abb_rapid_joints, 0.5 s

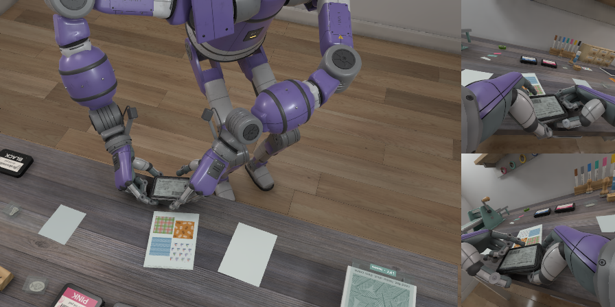R joints 44 116 -72 118 -84 -38 -118, 391 -448 13, 53 58 -62, 74 -67 0, 29, tips 15 16 124, 15 75 125, 6 45 63, -10 43 55. L joints 108 -20 -93 66 -124 33 -99, 417 -406 33, -38 -60 -71, -85 53 0, 56, tips 15 1 124, 15 -95 125, 6 -44 73, -10 -40 64. Torso joints 267. Camera 975 -540 878, -56 28 -78, 44 90 0
T_ROB_R: MoveAbsJ [43.5,116.0,-72.4,118.2,-83.8,-37.6,-118.0], vmax, fine, tool0;
T_ROB_R: g_MoveTo 29.4;
T_ROB_R: Set_thumb [14.7,15.5,124.1];
T_ROB_R: Set_index [14.7,75.0,125.0];
T_ROB_R: Set_middle [6.3,44.8,62.6];
T_ROB_R: Set_ring [-10.2,43.1,55.3];
T_ROB_L: MoveAbsJ [108.5,-19.7,-92.7,66.2,-124.4,32.7,-99.3], vmax, fine, tool0;
T_ROB_L: g_MoveTo 55.8;
T_ROB_L: Set_thumb [15.2,1.4,124.2];
T_ROB_L: Set_index [14.8,-95.1,125.0];
T_ROB_L: Set_middle [6.0,-43.6,72.6];
T_ROB_L: Set_ring [-10.0,-40.5,64.0];
Set_torso [267.0];

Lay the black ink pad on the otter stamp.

T_ROB_R: MoveAbsJ [43.4,116.2,-72.7,117.8,-84.7,-37.8,-117.0], vmax, fine, tool0;
T_ROB_R: g_MoveTo 14.5;
T_ROB_R: Set_thumb [16.4,45.2,116.4];
T_ROB_R: Set_index [18.4,46.8,117.2];
T_ROB_R: Set_middle [6.3,44.8,62.5];
T_ROB_R: Set_ring [-10.1,43.2,55.2];
T_ROB_L: MoveAbsJ [113.6,-14.1,-89.2,75.7,-122.3,37.6,-97.2], vmax, fine, tool0;
T_ROB_L: g_MoveTo 58.7;
T_ROB_L: Set_thumb [15.2,3.4,124.2];
T_ROB_L: Set_index [14.8,-96.7,125.0];
T_ROB_L: Set_middle [6.0,-43.7,73.7];
T_ROB_L: Set_ring [-10.0,-40.1,65.3];
